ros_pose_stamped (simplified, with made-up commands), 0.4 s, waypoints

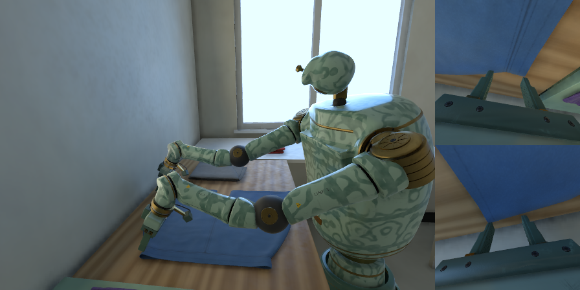R 751 -373 816, 46 -10 -88, 23 97 1, 55. L 730 44 822, 46 -10 -88, 22 98 0, 55. Base. Camera 531 719 1298, -5 -96 -26, -100 7 -5
right_pose: {position: {x: 0.7515, y: -0.3734, z: 0.8159}, orientation: {x: 0.114, y: 0.964, z: -0.024, w: 0.241}}
right_gripper: {position: 0.0550}
left_pose: {position: {x: 0.7297, y: 0.0442, z: 0.8218}, orientation: {x: 0.108, y: 0.964, z: -0.025, w: 0.240}}
left_gripper: {position: 0.0549}
base: {forward: 0.0000, left: 0.0000, turn_left: 0.000}

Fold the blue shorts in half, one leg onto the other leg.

right_pose: {position: {x: 0.7548, y: -0.3759, z: 0.7981}, orientation: {x: 0.109, y: 0.965, z: -0.024, w: 0.237}}
left_pose: {position: {x: 0.7308, y: 0.0440, z: 0.8046}, orientation: {x: 0.109, y: 0.965, z: -0.021, w: 0.239}}
